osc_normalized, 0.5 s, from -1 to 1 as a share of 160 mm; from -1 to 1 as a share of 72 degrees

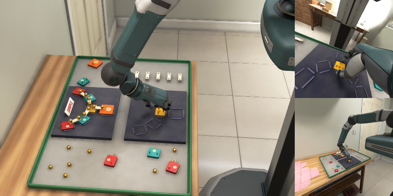R 454 68 52, -10 -33 -94, -99 16 5, 23, tips 15 21 124, 15 73 125, 7 44 68. Base. Camera 392 1045 945, 8 -75 -66, -100 -10 -1

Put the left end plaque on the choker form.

[0.017, 0.005, 0.053, -0.018, -0.050, -0.029, 0.52, 0.000, 0.000, 0.000, 0.000, 0.000, 0.000, 0.000, 0.001, 0.025, 0.000, 0.000, 0.000]
